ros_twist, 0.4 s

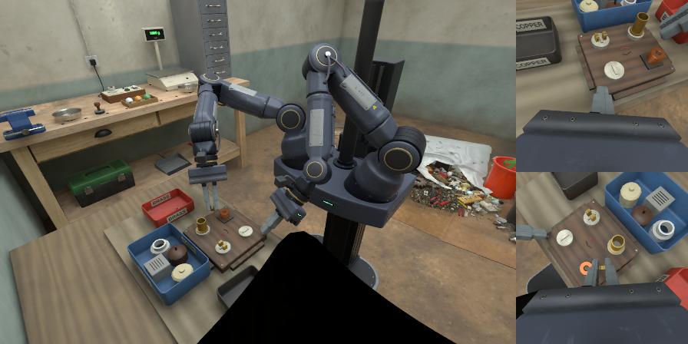R 494 -153 89, 30 45 -84, 83 -56 -1, 11. L 424 4 49, 63 -28 -72, -41 -91 0, 0. Base. Camera 816 380 591, -59 -60 -54, -71 71 -2

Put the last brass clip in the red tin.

right_twist: {linear: {x: 0.055, y: -0.251, z: -0.009}, angular: {x: -0.01, y: 0.01, z: -1.56}}
right_gripper: {position: 0.000}
left_twist: {linear: {x: 0.000, y: 0.000, z: 0.000}, angular: {x: 0.00, y: 0.00, z: 0.00}}
left_gripper: {position: 0.000}
cmd_vel: {linear: {x: 0.000, y: 0.000}, angular: {z: 0.000}}
